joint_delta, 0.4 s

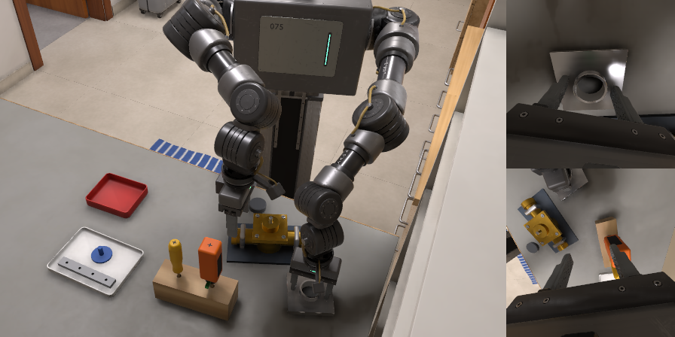R joints 116 -2 -132 60 -65 43 -104, 644 -107 266, 0 0 -100, 97 -24 0, 64. L joints 87 -7 -128 43 -60 25 -44, 642 75 27, 0 -1 -100, -21 -98 1, 72. Torso joints 748. Base. Camera 1359 -41 1094, -73 -4 -69, -9 100 3

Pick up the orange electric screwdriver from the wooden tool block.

R496500464460506531463500 L533517517536480500503500 B500500500
